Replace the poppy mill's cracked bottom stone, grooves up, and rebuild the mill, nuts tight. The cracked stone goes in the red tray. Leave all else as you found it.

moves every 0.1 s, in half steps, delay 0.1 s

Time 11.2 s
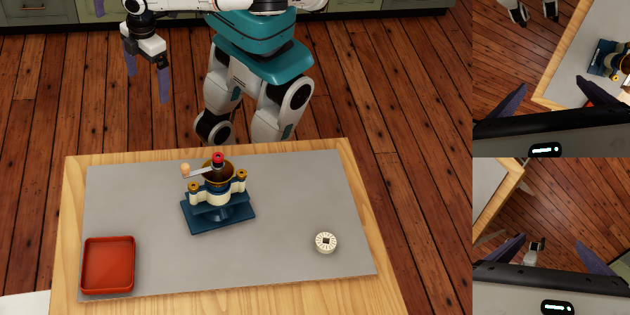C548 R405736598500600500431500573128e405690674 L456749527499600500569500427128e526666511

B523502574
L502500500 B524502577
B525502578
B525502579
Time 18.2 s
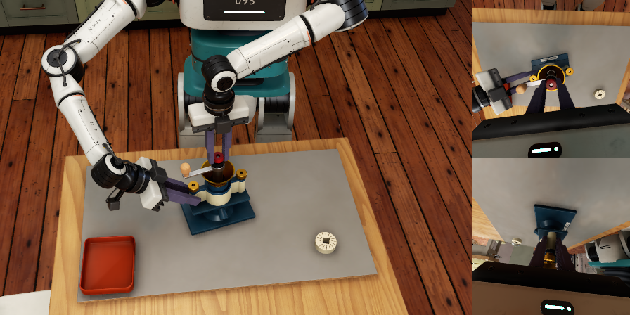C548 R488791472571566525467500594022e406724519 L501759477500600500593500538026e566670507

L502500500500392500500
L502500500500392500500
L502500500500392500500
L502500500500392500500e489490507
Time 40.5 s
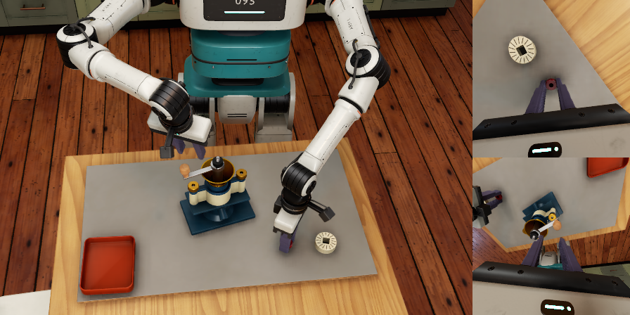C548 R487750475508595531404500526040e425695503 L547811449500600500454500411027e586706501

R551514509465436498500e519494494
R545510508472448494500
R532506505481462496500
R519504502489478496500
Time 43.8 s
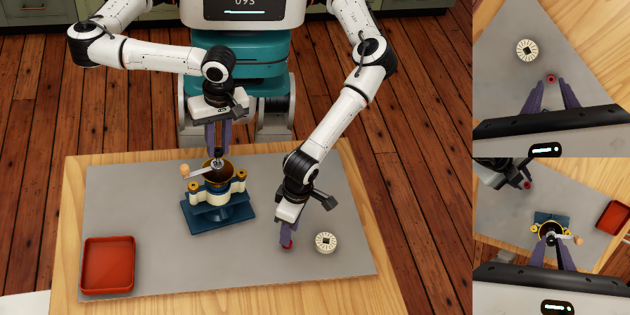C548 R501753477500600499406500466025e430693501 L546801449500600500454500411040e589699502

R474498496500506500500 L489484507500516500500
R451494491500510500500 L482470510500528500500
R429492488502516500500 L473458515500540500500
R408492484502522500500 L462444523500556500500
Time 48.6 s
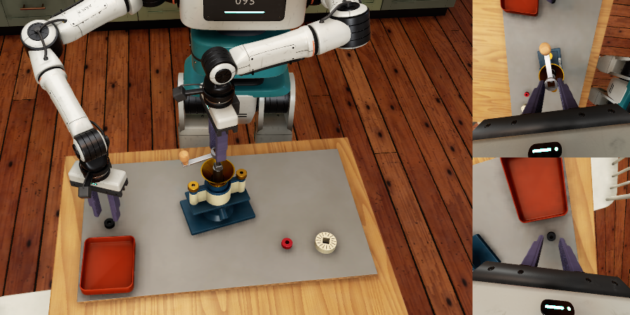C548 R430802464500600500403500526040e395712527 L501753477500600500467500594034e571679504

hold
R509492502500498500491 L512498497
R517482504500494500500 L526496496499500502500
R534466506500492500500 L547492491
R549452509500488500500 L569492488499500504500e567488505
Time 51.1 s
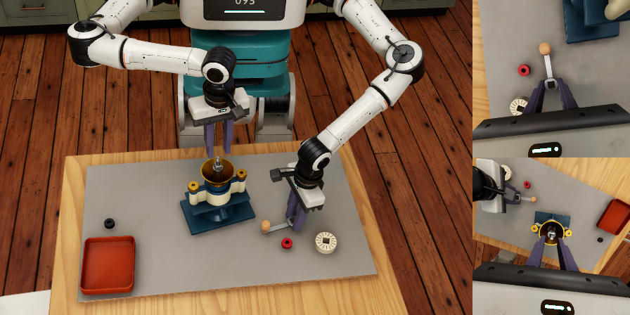C548 R501754477500600500406500467031e430693501 L552811467492600497466500594034e610708509

R500502500 L500506500500500500514
R500512500
R500526498
R499542496
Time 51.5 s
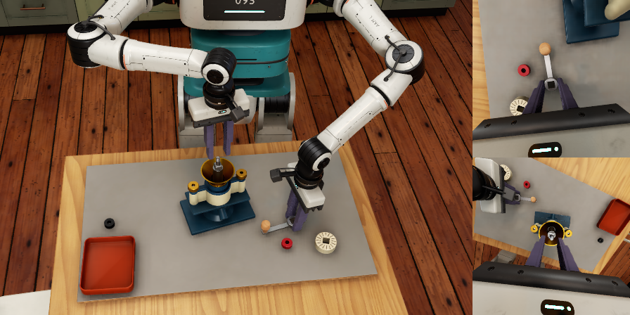C548 R501755477500600500406500467031e430693501 L552811467492600497466500594034e610708509

R498550499
R498542500
R500526500500500500469 L499498502
R500512500 L499492502
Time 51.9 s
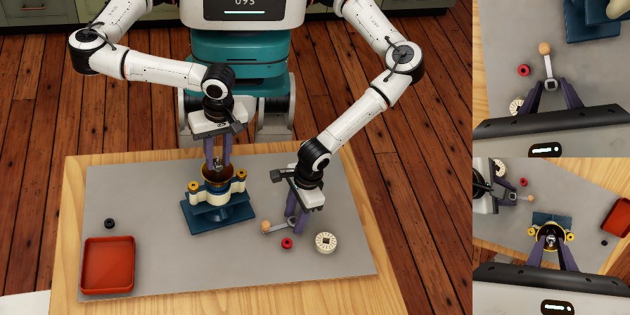C548 R501765477500600500406500467031e430698501 L552812467492600497466500594048e610708509

L500480500
R500500500 L500464498
L500454500
L500460502
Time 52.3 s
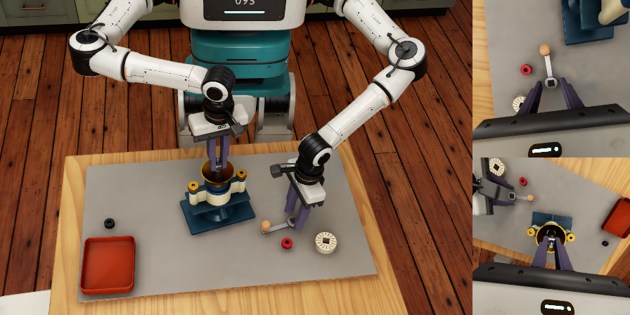C548 R501766477500600500406500467017e430699501 L552806467492600497466500594048e611706509

L500474500
L500488500
R500498500
R500490500
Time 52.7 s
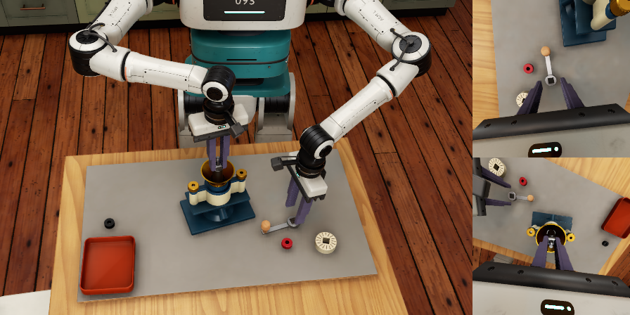C548 R501766477500600500406500467017e430699501 L552801467492600497466500594048e612702510

R500476500
R500452500
R500430500
R502420500
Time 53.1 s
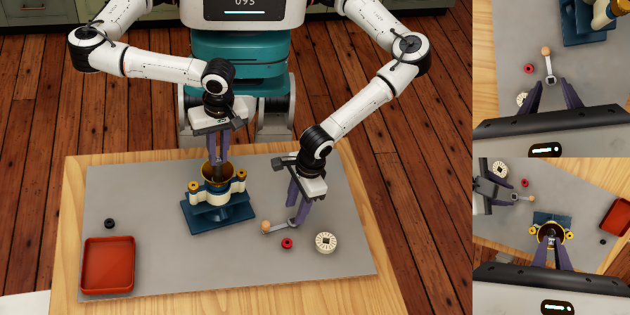C548 R501759477500600500406500467017e430696501 L552801467492600497466500594048e612702510

R502418500
R500420500
R500424502
R500442502
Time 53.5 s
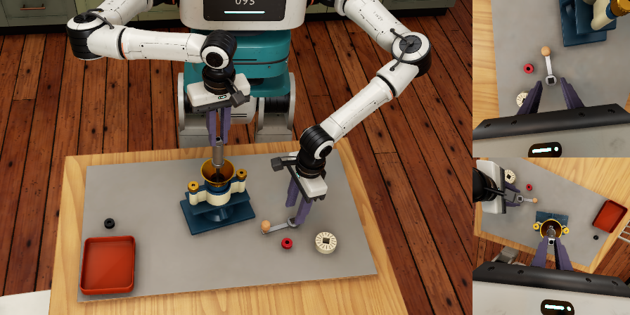C548 R501741477500600500406500467017e431688501 L552801467492600497466500594048e612702510

R500462500
R500482498
hold
hold
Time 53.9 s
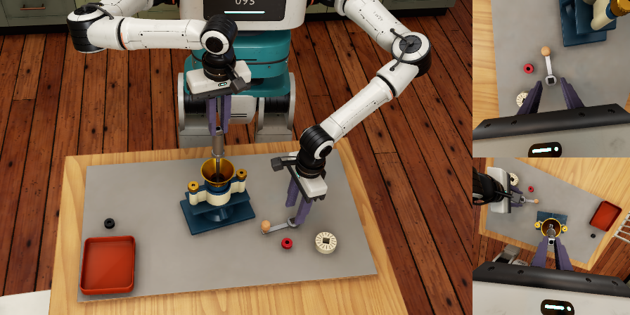C548 R501734477500600500406500467017e432684502 L552801467492600497466500594048e612702510

R492492500498504500500e491486506
R481486496500510500500e484480510 L500498500500500500540
R463480490500520500500e474488512 L494490501500500500540
R447484486500528500500e463492517 L484480504500500498540
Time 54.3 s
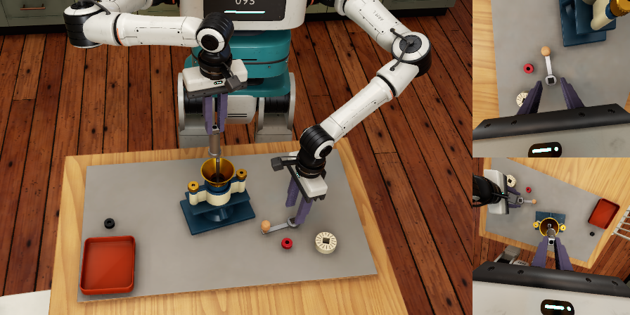C548 R498733476500600500404500472017e430682503 L552801467492600497466500594048e612702510

R443504484500528500500 L468462505500500498540
R445530486500528500500 L455444508501500498540
R445558486500530500500 L443428511501500498539
R443580484500530500500 L435420513501500498500
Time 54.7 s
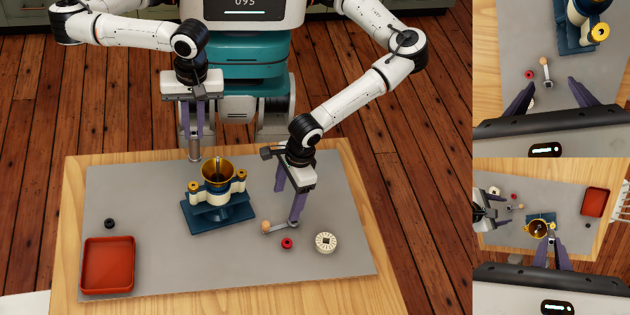C548 R486736473500600500400500494017e421683507 L544791469493600497466500594088e609698508

R441588485500532500500 L431414514501500498500e454450486
R439590485500534502500 L431414514501500496500
R439590485500534502500 L431416514501500496500
R441590483500532500500 L429416514503500497500
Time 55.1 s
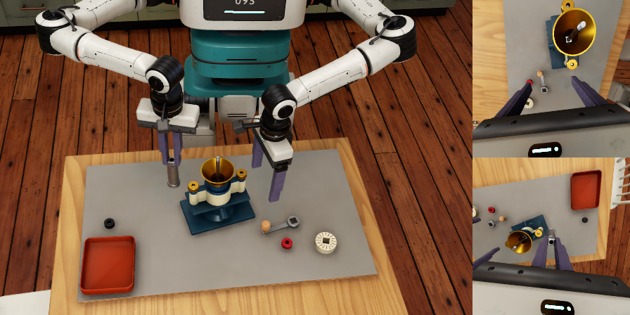C548 R472757470500600500402500520017e411692511 L528772472496600498466501594103e599688505

R441590483500532500500 L425422513503500497500
R441588485500532500500 L421432514501500498500
R445580486498530500500 L422454516501500498500
R454570488498526500500e483522516 L427476515501500498500
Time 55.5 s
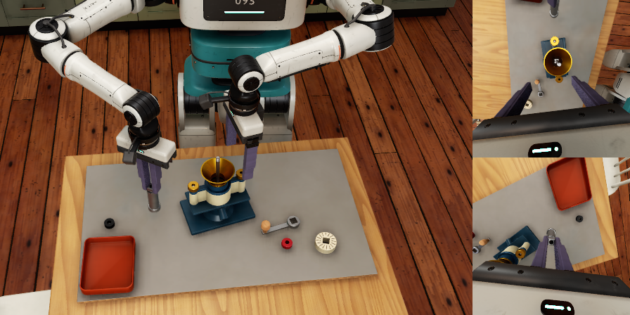C548 R459778466500600500410500544017e404702516 L511756475498600500466500594103e584680504

R472560492500516500500e495516505 L447490510500500498500
R489550496 L468496505
R500534498 L486500501
R500520500
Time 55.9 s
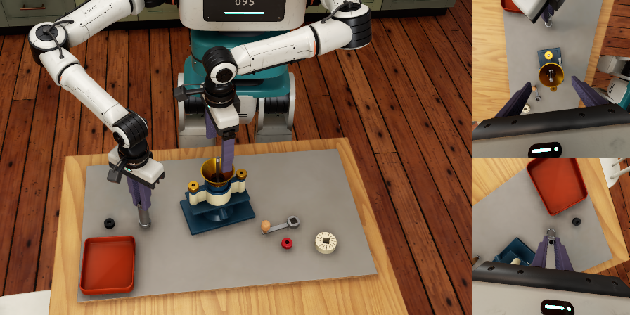C548 R454791465500600500415500552017e403707517 L501754477500600500466500594103e572679504

L500502502500500500500
R500502502
hold
hold
R500504502500502500514 L500512498
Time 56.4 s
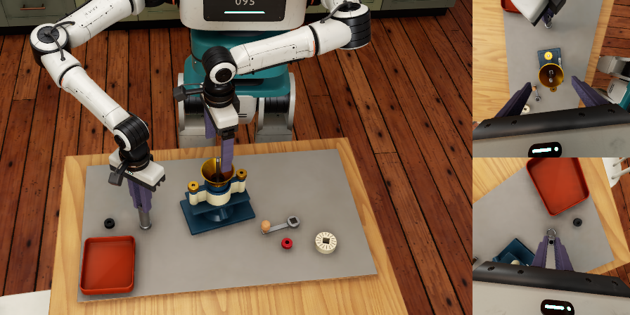C548 R454792464500600500415500552017e403708517 L501754477500600500466500594103e571679504

L500526498
L500548498
L500564500
L500568500e497524495
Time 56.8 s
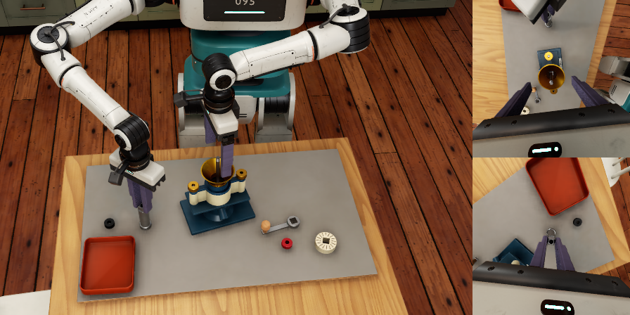C548 R454793465500600499415500553031e403708517 L501760477500600500466500594103e571682503

R500498500 L500560500e495522495
R500490500 L500544500
R500482500 L500528500500500500460
R500466498 L500512498500500500460
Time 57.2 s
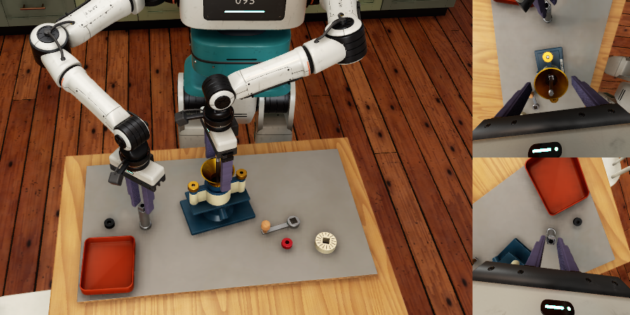C548 R454792465500600500415500553031e403707517 L501773477500600500466500594103e570688502

R500456500 L500502500500500500460
R500462500
R500476500
R500488500 L500500498500500500460
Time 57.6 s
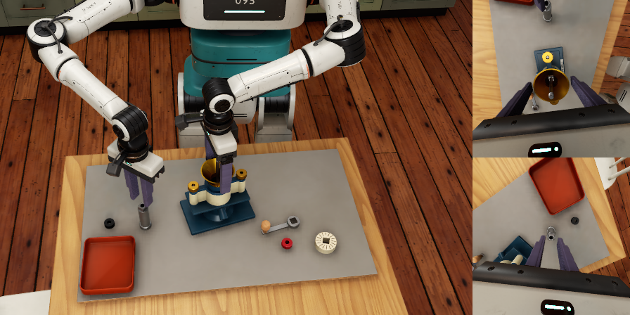C548 R454785465500600499415500553031e402704518 L501774477500600500466500594100e570689501

R500496500 L500500500500500500490
L500500500500500500490
L500498500500500500490
L500490500
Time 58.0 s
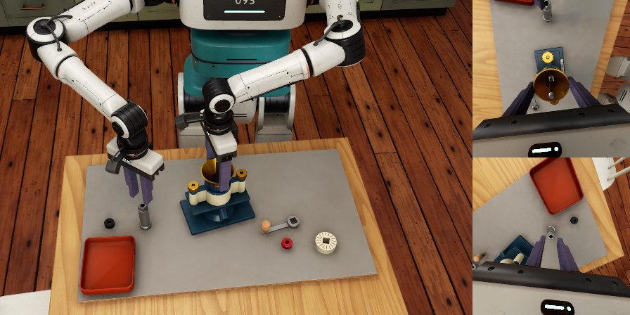C548 R454783465500600499415500553031e402704518 L501774477500600500466500594084e570689501

L500478500
L500462500
L500446500
L500434500
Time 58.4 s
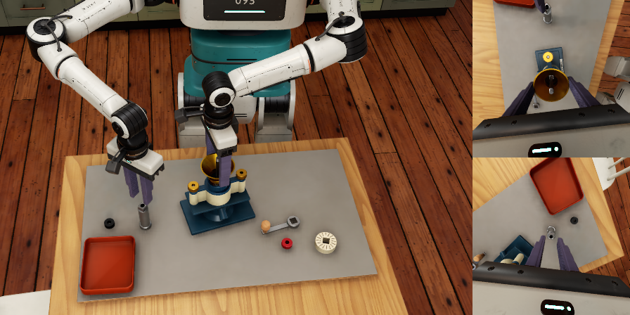C548 R454783465500600500415500553031e402704518 L501768477500600500466500594084e570687502

L500428500
L500430500
L500436500
L500452500
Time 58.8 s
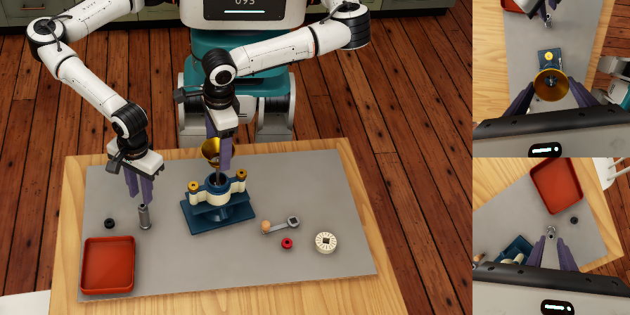C548 R454783465500600500415500553031e402704518 L501753477500600500466500594084e571679503

L500470500
L500484500
hold
hold
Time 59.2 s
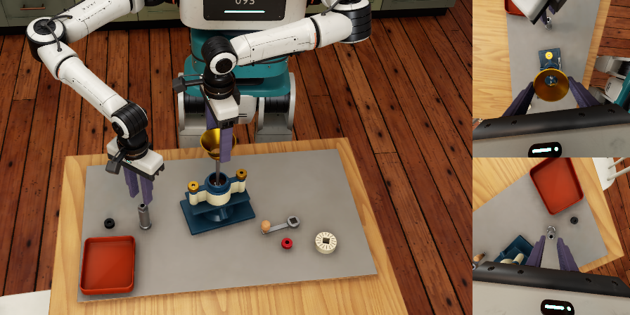C548 R454783465500600500415500553031e402704518 L501747477500600500466500594084e571676504

hold
R502498501500508500510 L508494506
R507496503500520500500 L520488514
R513492503500538500500 L536482524
R519490504500554500500 L550486531
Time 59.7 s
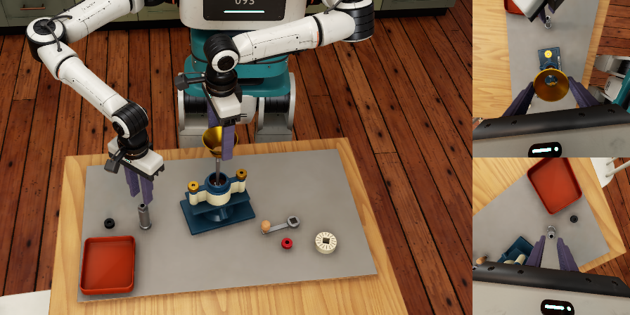C548 R454782465500600500419500559031e402704518 L503746478500600500466500594084e573675505

R524486505500568500500 L553508533
R524484507500578500500 L546536530
R524486505500582500500 L546564530
R526486504500582500500 L548582532e549526501
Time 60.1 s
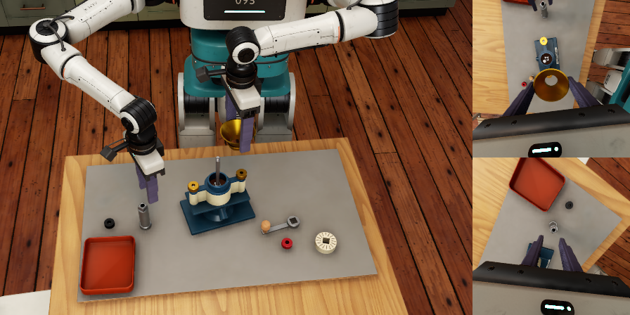C548 R459780466500600500451500587041e404703516 L513747484500600499466500594084e586674506

R526484506500582500500 L553590533e548528503
R526484506500584500500e510492491 L553590535
R526486506500584500500e510486491 L551590535
R526486506500582500500e512492491 L551590535e521522503
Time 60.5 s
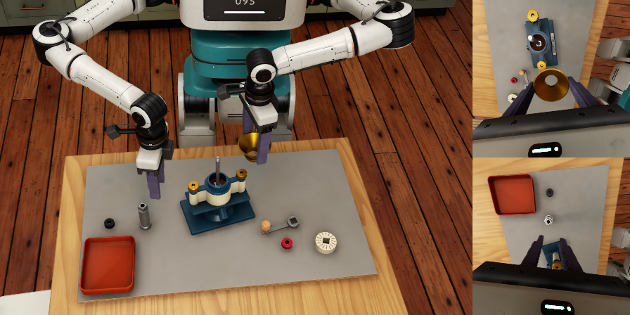C548 R465776467499600500520500598041e407702514 L525768492500600500466500594084e597681506

R526488506500582500500e512498491 L553590535e538540506
R526492506500584500500e512496489 L553588533
R526496506500584500500 L548584532
R526496506500582500500 L539574526
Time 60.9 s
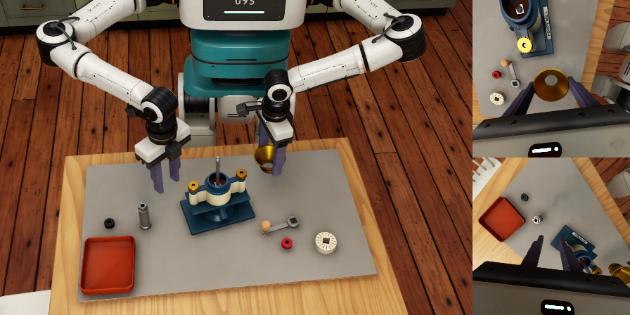C548 R471774468499600500574500567041e410701511 L537788500500600500466500594084e605690507

R526498506500582498500 L524562515
R526500506500582500500 L510552508
R526500506500582500500 L502536501
R526500504498584500500 L502522500
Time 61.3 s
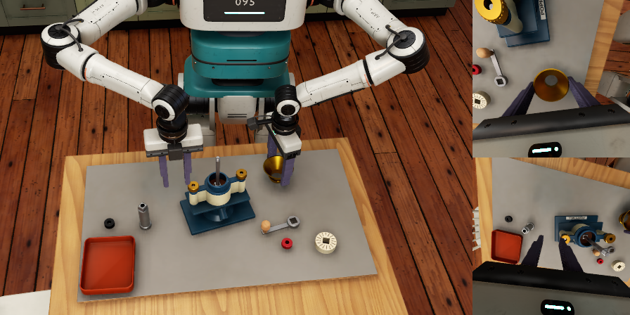C548 R477773470500600500599500510041e413701509 L543803504500600500466500594084e608699508

R526500506500584500500
R526500506500582500500 L500506500
R523502503500574500500
R521500503500562500500
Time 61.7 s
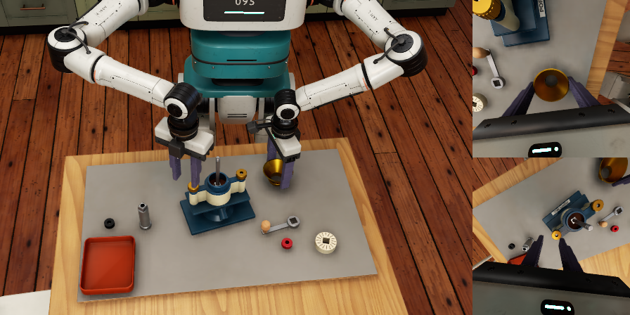C548 R482773471500600500586500449041e417702507 L543805504500600500466500594084e608700507

R513500503500544500500
R509500502500526500500
R504500499500512500500
R500500500500504500500
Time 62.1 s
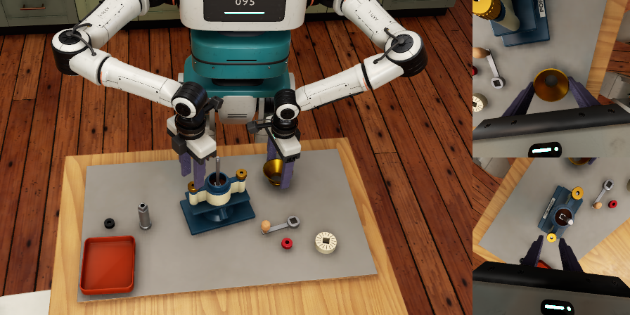C548 R486773472500600500563500422041e419702506 L543805504500600500466500594084e608700507

hold
hold
R500502498500510500500 L500508500498500500519
R500504498500522500500
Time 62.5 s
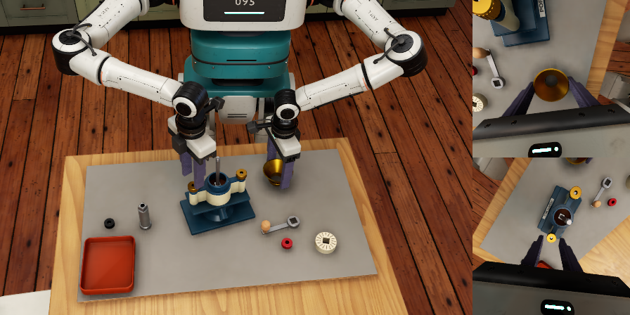C548 R486773472500600500561500421041e419702506 L543805504500600500466500594084e608700507

R500508498500538500500e500496500 L500508500500500500500
R500510498500552500500
R500508500500556500500 L500504500
R500510502500554500500 L500496500
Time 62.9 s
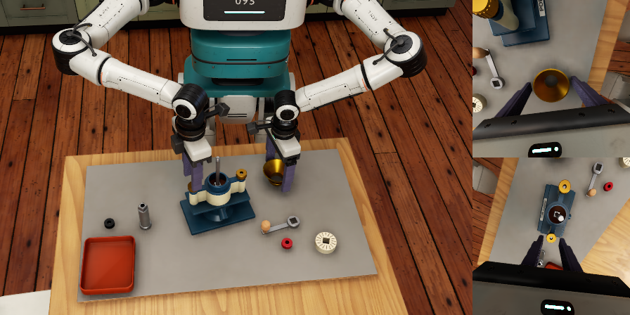C548 R486774471500600500537500407041e419702506 L543806504500600500466500594103e607701507

R500516500500540500500 L500488500
R500524498500522500500 L500478500
R500526498500510500500 L500458498500500502500
R500524500500504500460 L497442495499500504460
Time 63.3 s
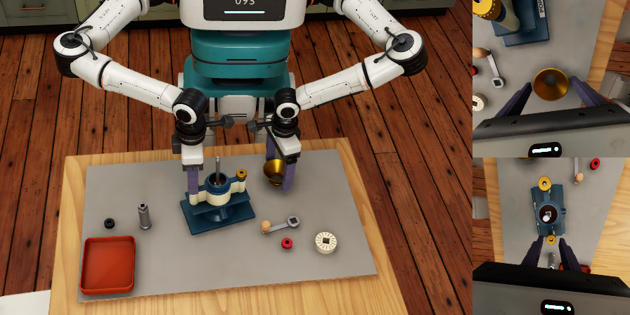C548 R486778471499600500507500400041e419704506 L543804504500600500466500594103e608699508

R500514502 L485436487493500516460e534464521
L474438477488500529460e555472534
L466448469487500540460
L460462462484500547465
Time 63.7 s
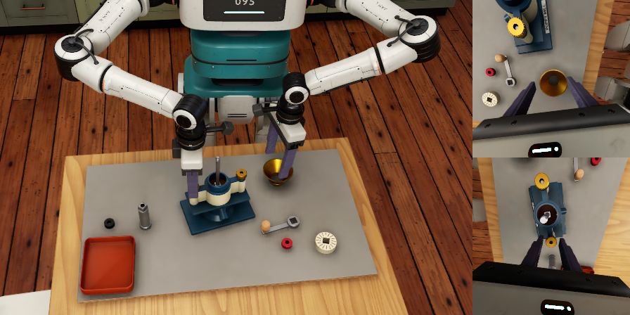C548 R486781472500600500505500400040e419706506 L540790501487599495466501594071e616692512

L452478454480500556500
L449486450477500561500
L457490455480500554500
L465492463484500545500e525538529
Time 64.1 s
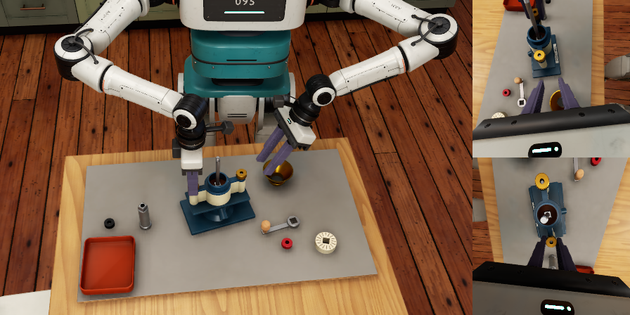C548 R486781472500600500505500400026e419706506 L530784491449584482466500594036e631700524

L476494475487500532500
L486498485492500520500
hold
L498500499
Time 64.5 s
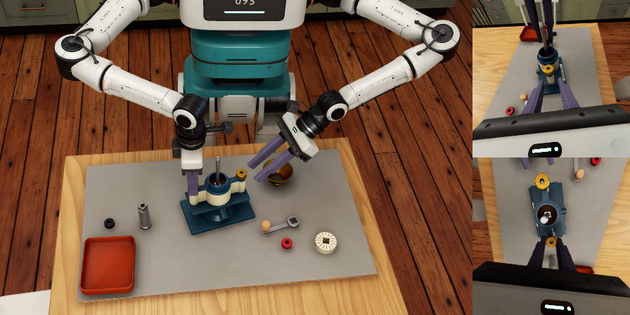C548 R486781472500600500506500400026e419706506 L524783485430567475466500594036e635707528

hold
L500500500
L500502498
L491510496
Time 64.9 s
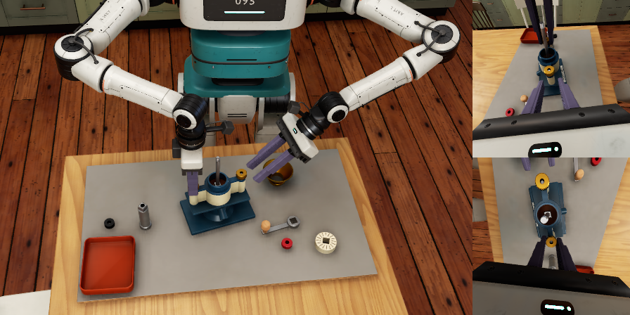C548 R486781472500600500506500400026e419706506 L524783485429566475466500594036e635707528

L482518492
L471528488
L466534485
L471528488
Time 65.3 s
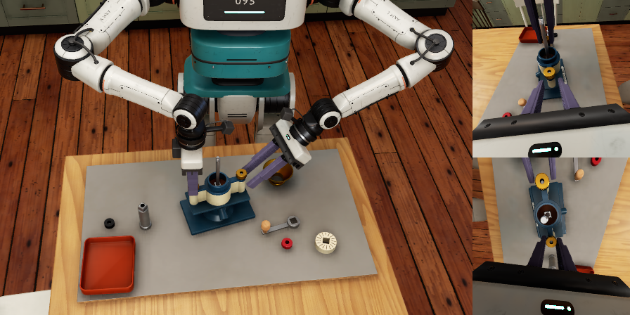C548 R486781472500600500506500400026e419706506 L519788483429566475466500594036e631711525

L480518492
L489510496
hold
hold
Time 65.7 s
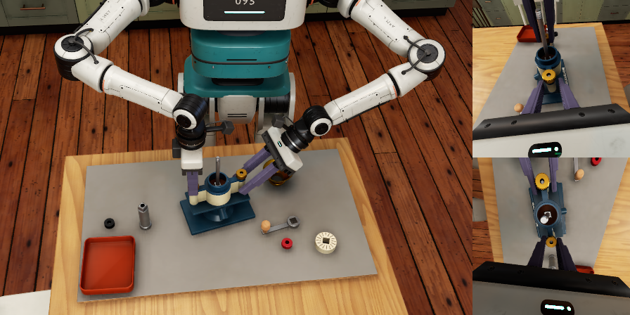C548 R486781472500600500506500400026e419706506 L515791482429566475466500594036e627716522

L502500500500500500464
hold
hold
hold
hold
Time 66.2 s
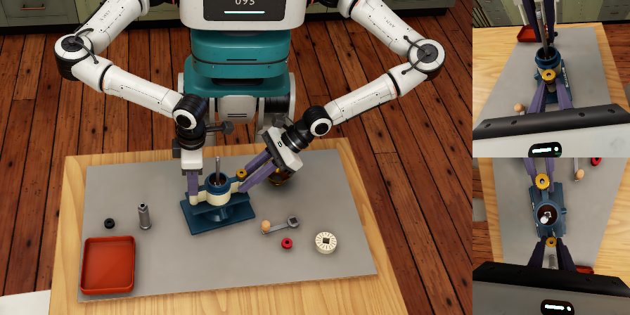C548 R486781472500600500506500400026e419706506 L515791482429566475466500594022e627716522

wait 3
R500500498500456500500
R500500498500410500500
R500500500500396500500
R500500500500398500500
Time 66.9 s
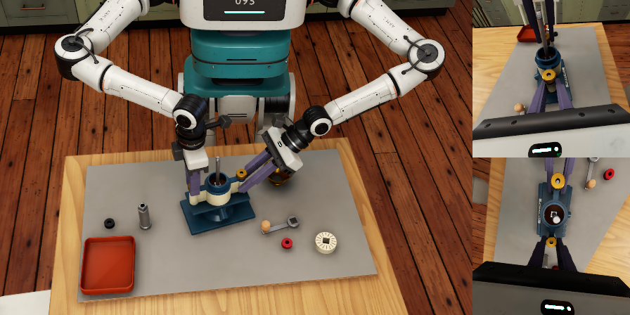C548 R486781472499600500538500408026e419706506 L515791482429566475466500594022e627716522

R500500500500396500500e498492500
R500500500500396500500
R500500500500396500500
R500500500502396500500
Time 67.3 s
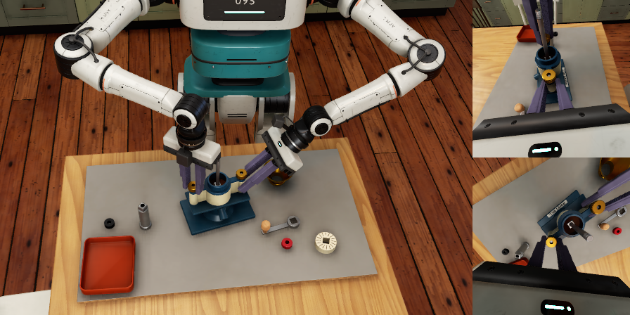C548 R486781472500600500589500454026e419705505 L515791482429566475467500594022e627716522

R500500500502396500500
R498500500502396500500
R498500500502398500500e498490500
R498500500502398500500
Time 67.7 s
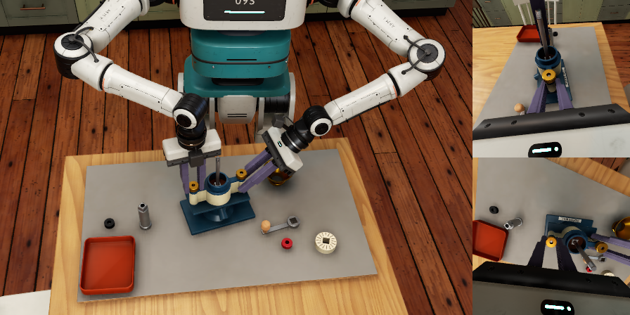C548 R486781471500600499591500541026e419705505 L515791482429566475467500594022e627716522

R498500500500396500500
R498500500500396502500
R498500499500396502500
R498500499500396502500
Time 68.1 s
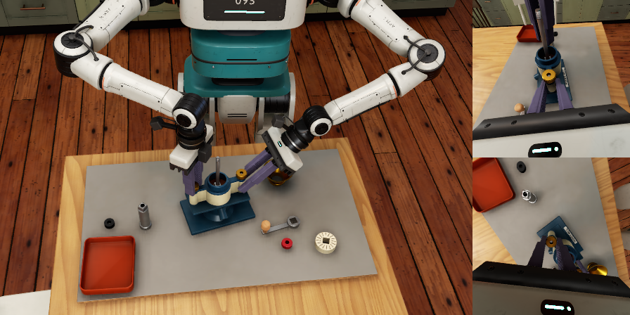C548 R486781472500600499535500594026e419703505 L515791482429566475466500594022e627716522

R498500499500398502500
R498500499500398502500
R498500499500396502500
R498500499500396502500
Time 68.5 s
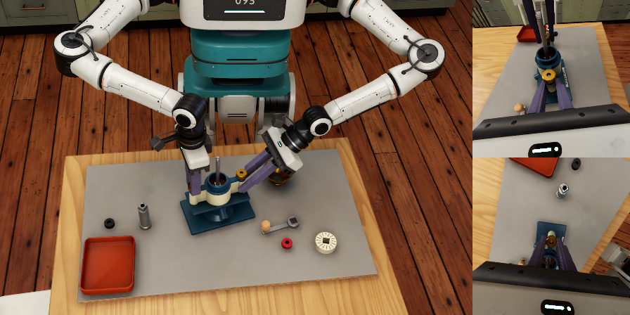C548 R486781472500600500458500591026e419703505 L515791482429566475466500594022e627716522

R498500499500396502500e503488497
R497500497500396502500
R497500497500396502500
R497500497498398500500
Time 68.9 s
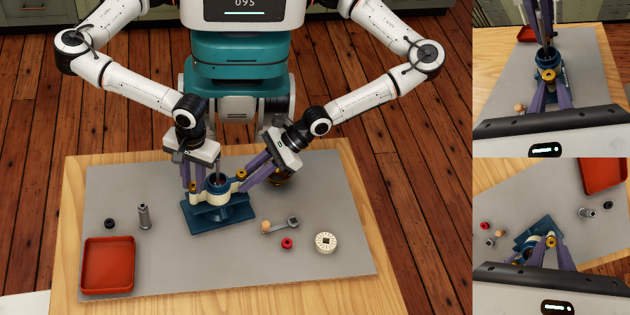C548 R486781472500600500406500533026e419702505 L515791482429566475466500594022e627716522

R499500496498398500500
R499500496498396500500
R499500496498396500500
R500500498498404500500
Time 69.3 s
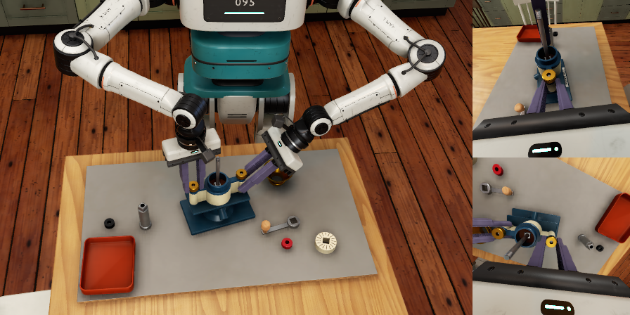C548 R486781472500600500410500456026e419702505 L515791482430566475466500594022e627716522

R500500498498440500500
hold
hold
hold
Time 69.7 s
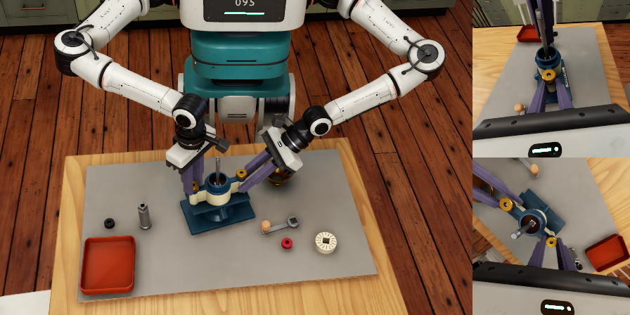C548 R486781472500600500440500420026e420703505 L515791482429566475466500594022e627716522

R500500498500498500511
R500500498500502500500
R500500498498542500500e500492500
R500500498498586500500
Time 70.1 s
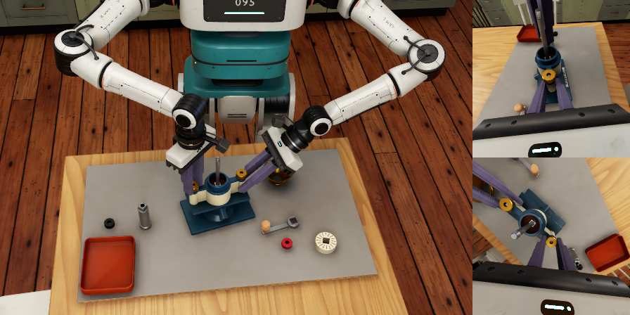C548 R486781472500600500436500423034e420703505 L515791482430566475466500594022e627716522

R502500500500604500500
R500500502502608500500
R500500500500608500500
R500500500500608500500
